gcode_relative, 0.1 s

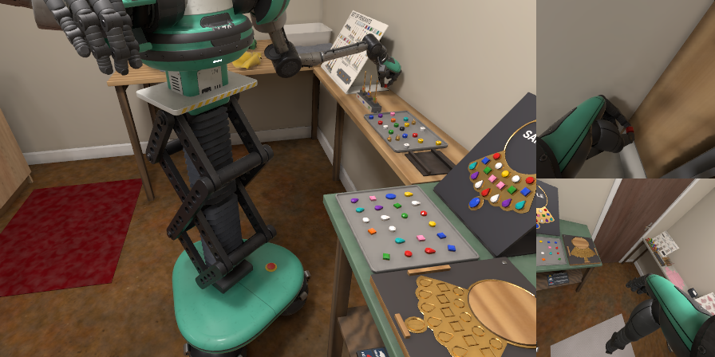R 342 -377 1241, 0 0 -100, 100 0 0, 96, tips 15 -12 123, 21 106 124, 4 106 125, -13 107 122, -28 104 102. L 147 789 850, -33 31 -89, -66 -75 -1, 0, tips 15 -35 125, 16 -57 126, 6 -44 70, -10 -41 62, -21 -39 56. Base. Camera 780 -553 1334, -59 59 -55, 73 69 -4

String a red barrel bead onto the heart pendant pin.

T2 G91 G1 X13.0 Y-13.4 Z1.0 A-0.4 B-0.6 C1.5 S0.5
